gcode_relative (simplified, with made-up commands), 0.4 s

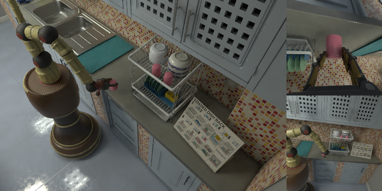R 492 -166 123, 59 52 -62, -65 76 1, 55. Base. Camera 368 -1328 1424, 19 58 -79, 95 -31 0

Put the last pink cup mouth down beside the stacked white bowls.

G91 G1 X14.3 Y-26.4 Z81.5 A4.3 B-2.3 C-4.7 S45.6
